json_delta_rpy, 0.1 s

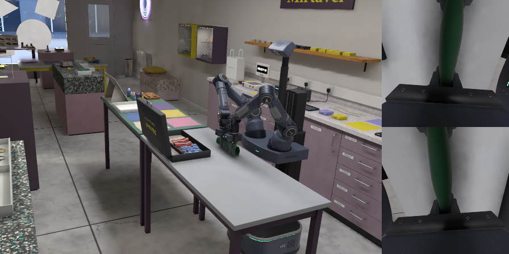R 363 -99 880, 0 0 -100, 100 -2 0, 17. L 366 32 881, 0 0 -100, -100 2 0, 21. Base. Camera 1629 2017 1774, -41 -86 -30, -91 42 4

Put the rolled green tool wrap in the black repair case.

{"right": {"position": {"x": -0.2, "y": -0.8, "z": 1.7}, "grip": 0.09}, "left": {"position": {"x": -0.6, "y": 0.5, "z": 1.2}, "grip": 0.13}}
